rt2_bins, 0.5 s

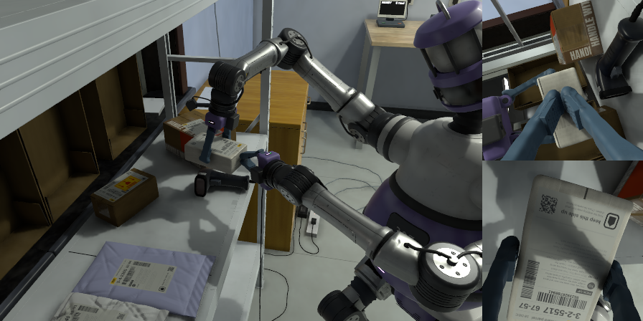R 489 -405 162, 10 -16 -98, -88 -47 -1, 96. L 441 -329 153, 1 -98 -17, 0 17 -98, 0. Camera 910 374 676, -46 -71 -53, -84 54 -1

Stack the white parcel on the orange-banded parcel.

0 73 79 133 126 128 88 24 85 84 134 128 129 115 255
